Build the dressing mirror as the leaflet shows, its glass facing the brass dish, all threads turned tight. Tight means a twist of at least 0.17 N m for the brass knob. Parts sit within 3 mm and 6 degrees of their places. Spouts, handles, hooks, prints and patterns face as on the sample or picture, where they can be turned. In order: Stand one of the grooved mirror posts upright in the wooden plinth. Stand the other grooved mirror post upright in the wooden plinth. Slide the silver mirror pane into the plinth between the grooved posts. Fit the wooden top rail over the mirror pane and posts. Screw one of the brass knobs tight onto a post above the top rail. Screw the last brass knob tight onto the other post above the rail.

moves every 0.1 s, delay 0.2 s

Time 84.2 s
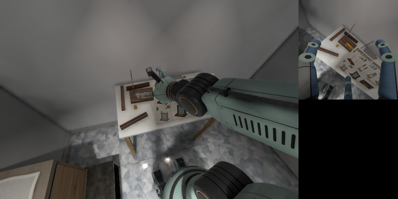C553 R506591332465566567589501546142t500418647i571541647m429541647e567510223

hold
B503498500
B512494500
B524488499
B536483499
B545478499
B551475499
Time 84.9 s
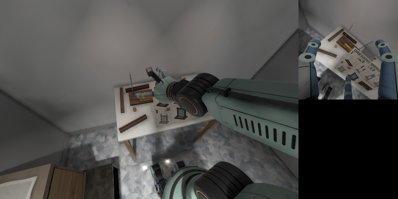C553 R506591332465566567589500546142t500418647i571541647m429541647e567510221

B555472499
B556472499
B554473499
B549475498
B542479499
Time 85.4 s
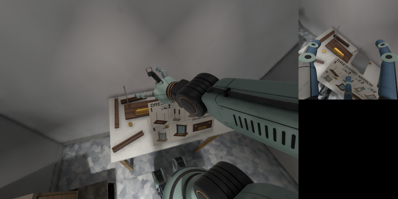C553 R506591332465566567589501546142t500418647i571541647m429541647e567510223

B532484499
B522489500
B510495500
hold
hold
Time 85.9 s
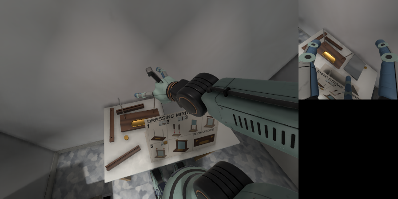C553 R506591332465566567589501546142t500418647i571541647m429541647e567510223

hold
hold
hold
hold
hold
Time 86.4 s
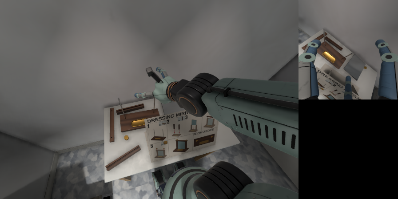C553 R506591332465566567589501546142t500418647i571541647m429541647e567510223

R496503507495504502500t500509500i492495500m508495500
R492505514491508505500t500512500i490494500m510494500
R490507518489510506500t500511500i491495500m509495500
R490507518488511507500t500508499i491495499m509495499
R491507517487512507500t500506500i491495500m509495500
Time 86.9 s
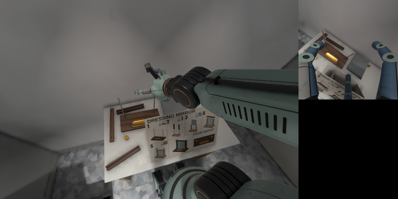C553 R504593337468571562593510536125t500430647i561535647m439535647e563508231

R491507516488512507500t500505500i491495500m509495500
R491507517488513508500t500506500i490494500m510494500
R492507516488513508500t500507500i490494500m510494500
R492507516488512507500t500508500i490494500m510494500
R492507516489512507500t500508500i490494500m510494500
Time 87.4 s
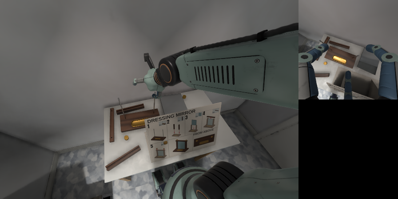C553 R498597346471581550595530507093t500441647i545526647m455526647e554506246

R492508516489513508500t500508500i490494500m510494500
R492508515489513508500t500508500i491495500m509495500
R492508515489512508500t500508500i495498500m505498500
R492508515489512508500t500512500i497498500m503498500
R492508515489512508500t500503500i495497499m505497499
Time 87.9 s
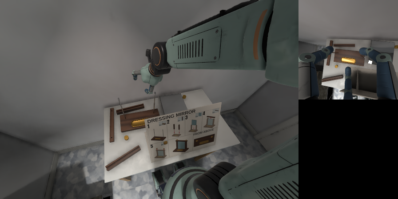C553 R494601353469586540589541480067t500453647i533519647m467519647e547507259

R493508514489512508500t500514497i480488493m520489493
R493509514488512508500t500505499i495497499m505497499
R493509514488512508500t500517496i487492495m513492495
R493509514489512508500t500498501i511506503m489506503
R493510514489512509500
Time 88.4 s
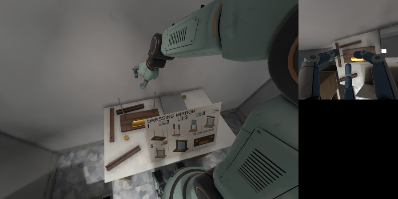C553 R490606361465589528575545451038t500468645i521512644m479512644e542510272

R493511514488512509500
R493511513488511508500t500497501i505503501
R494513513488511508500
R495514512488511509500
R495515511488511509500
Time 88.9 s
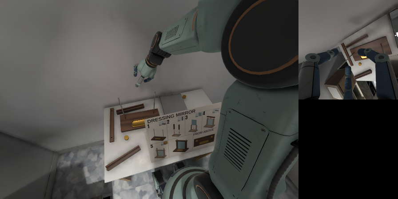C553 R486612368456588517555541427057t500463647i532518647m468518646e538515285

R496516509487511508500
R497518506486511508500
R499521504487510507500
R500528502488507504500
R500537501489504502500
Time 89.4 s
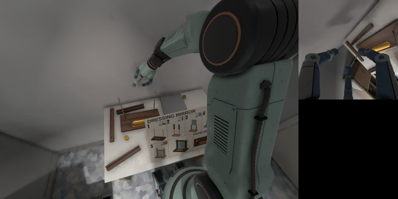C553 R483621372445584506533527410058t500463647i532518647m468518646e537522297

R500546501490502500500
R500552501491501498500
R500554500492500498500
R500554500493500498500
R500550501494500498500
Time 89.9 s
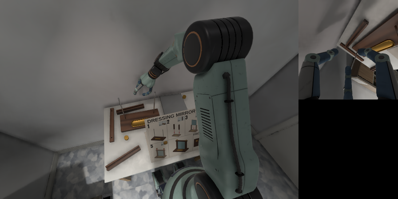C553 R483646372446584492529510405058t500463647i532518647m468518646e533536313

R500545501495500498500
R500536500496500499500
R500524500497500499500
R501512500
hold
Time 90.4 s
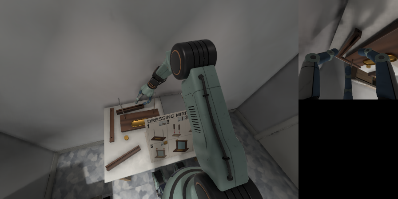C553 R483667372448584484530500404058t500463647i532518647m468518646e531551324

R500500500
hold
hold
R497505498
R494512496
R491518495500499501500
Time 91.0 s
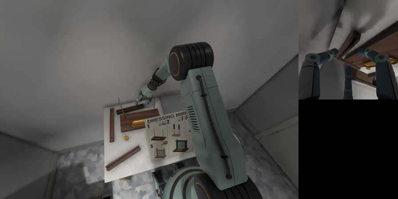C553 R483669372448584484529500404058t500463647i532518647m468518646e530552325

R490521496
R491521497500500500500
R492520497
R494516498
R496511499t500506500i496498500m505497500
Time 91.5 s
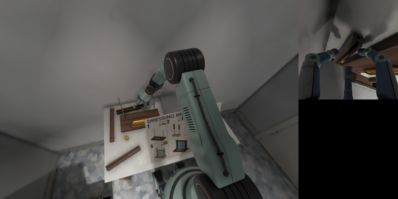C553 R478679370448584483530500405058t500463647i532518647m468518646e527559328

R498506499t500510500m509495500
R499505499t500505500i496498500m504498500
R500505500t500505500i496498500m504498500
R500505500i497498500m503499500
R499506500t500503499m503498499
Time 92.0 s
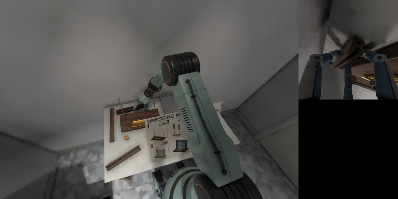C553 R477684369448584483530500405041t500472647i524515646m475515647e526562329

R499506500t500510496i491493496m513493495
Rt500517493i483489492m521488490
Rt500525488i475484484m528483482
Rt500526487i478483485m522483485
Rt500529485i486482489m514483489
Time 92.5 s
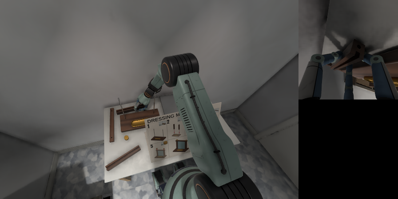C553 R477685369448584483530500405018t500476645i507512640m493511640e525563329

R500501500i490482491m509482492
Rt500527486i490481490m508481491
Ri490480489m507480490
hold
R499499500i491480490m506479491
R499495500
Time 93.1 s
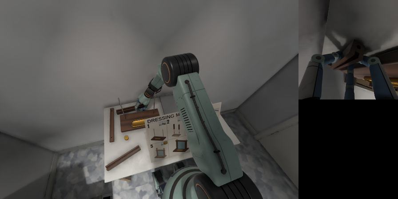C553 R477685369448584484530500405017t500476645i507511641m494511641e525563329

R500487500t500526487i495481492m502480494
R500478500t500521491i502484497m494484498
R500473500i503484497m494484498
R500472500t500526487i500482495m498482496
R500476500t500532482i498481493m502481493
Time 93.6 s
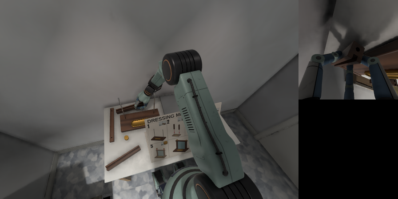C553 R477676369448584484530500405018t500474647i507510641m491509642e526557327

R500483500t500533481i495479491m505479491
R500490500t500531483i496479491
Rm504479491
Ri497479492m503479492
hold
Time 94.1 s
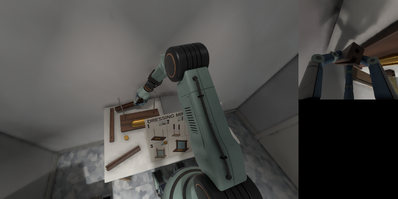C553 R477669369448584483530500405018t500474646i507510641m491509642e527552324

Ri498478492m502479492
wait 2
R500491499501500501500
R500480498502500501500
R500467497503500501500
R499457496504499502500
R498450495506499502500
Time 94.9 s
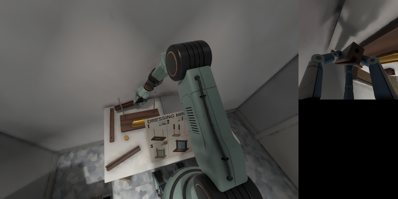C553 R477661368447584486530503405018t500474646i507509641m491509643e528546320

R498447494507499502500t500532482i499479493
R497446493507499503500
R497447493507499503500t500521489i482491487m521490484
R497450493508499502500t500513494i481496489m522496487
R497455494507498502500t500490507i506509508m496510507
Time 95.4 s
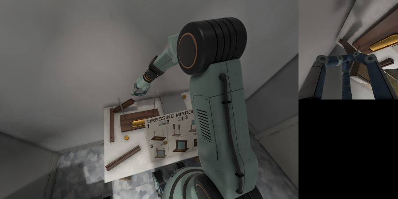C553 R476636366444583495531515406003t500491639i509498638m490497639e533527303

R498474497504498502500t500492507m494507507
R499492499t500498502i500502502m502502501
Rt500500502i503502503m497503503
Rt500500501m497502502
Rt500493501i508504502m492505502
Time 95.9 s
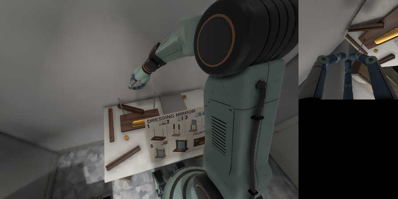C553 R475621364442581501532524408007t500487645i510506644m491505644e535521295

Rt500489501i510506501m490506501
Ri509505500
Rt500495500
hold
Rm499501500
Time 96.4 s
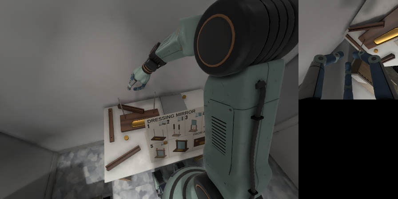C553 R475621364442581500532524408032t500476647i521512647m480512647e535521295

hold
hold
R502500493t500489500i509505500m491505500
R505500486t500488500i510506500m489506500
R506499483t500490500
R505499484501499500500
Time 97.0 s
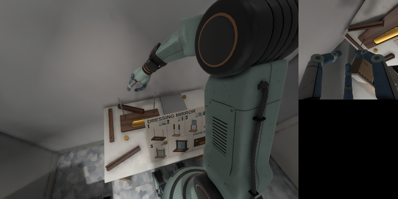C553 R476621360442581500532524408052t500465647i529517647m471517647e535520293

R503500490506491500500
R501500497513481499500
R500500500521470499500
R500500500528461499500
R500500500531457499500
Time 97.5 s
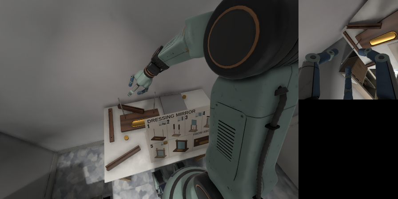C553 R477621357442581500554539426058t500463647i532518647m468519647e536518290

R500500500531456499500
R500500500530456499500
R500500500531456499500
R500500501531456500500
R500500500531455500500
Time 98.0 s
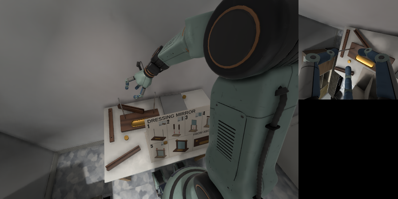C553 R477621357442581501579556526058t500463647i532518647m468519647e536518290

R500501500531456499500
R500500500531457499500
R500500500531457499500
R500500500531456499500
R500500500531456499500
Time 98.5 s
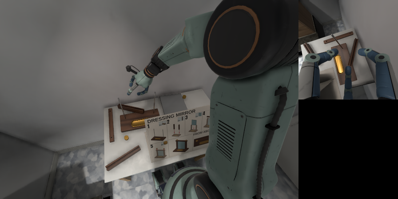C553 R477621357442581501533523592058t500463647i532518647m468519647e537518290

R500500500530456499500
R500500500531456499500
R500500500531457499500
R500500500531457499500
R500500500531456499500
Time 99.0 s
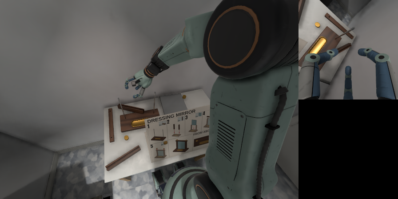C553 R477621357442581501455467583058t500463647i532518647m468519647e536518290

R500500500530457499500
R500500500531456499500
R500500500531456499500
R500500500531455499500
R500500500531456499500
